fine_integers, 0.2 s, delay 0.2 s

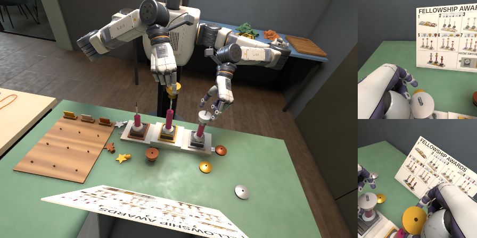R 565 104 1084, -8 25 -97, 96 26 -1, 31, tips 14 15 124, 15 76 125, 7 45 63, -10 43 56, -22 42 51. L 562 241 999, 23 -40 -89, -86 -50 0, 43, tips 15 -7 124, 15 -87 125, 6 -44 74, -10 -40 66, -22 -39 60. Base. Camera 1067 156 1417, -72 -2 -69, -14 98 12
56501,10399,108411,-17736,-23206,-2204,3063,1443,1454,12445,1471,7576,12525,668,4458,6294,-1001,4276,5589,-2197,4190,5063,56245,24106,99852,24603,-14147,6015,4338,1465,-668,12419,1492,-8657,12545,622,-4355,7378,-1022,-4003,6574,-2174,-3926,5958,0,0,0

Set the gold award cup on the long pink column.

56477,10332,105013,-17738,-23204,-2214,1531,1509,2677,12322,1611,6325,12341,668,4461,6285,-1013,4300,5580,-2161,4191,5053,56243,24110,99849,24603,-14145,6015,4297,1460,-680,12421,1494,-8732,12542,624,-4304,7300,-1025,-4012,6534,-2102,-3892,5915,-1,17,0
